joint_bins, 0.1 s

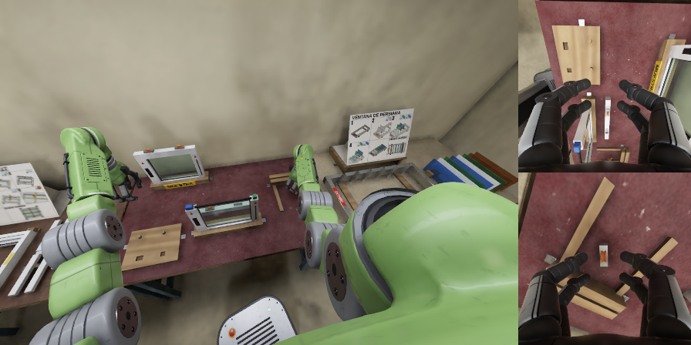R joints 30 30 19 38 146 107 4, 550 -472 73, 0 0 -100, -37 93 0, 45, tips 18 -31 146, 18 30 147, -18 31 147, -18 -31 146. L joints 5 47 37 21 132 132 -68, 681 248 292, 0 0 -100, 97 -26 0, 40, tips 18 28 147, 18 -28 146, -18 -29 146, -18 28 147. Torso joints 833. Base. Camera 107 -35 857, 60 -29 -75, -43 -90 0

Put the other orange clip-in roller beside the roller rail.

128 133 121 124 132 120 132 79 128 130 128 128 126 128 128 126 128 128 130 128 128 128 127 128 128 128 128 82 128 128 128 128 128 128 128 128 128 128 128 128 128 128 128 128
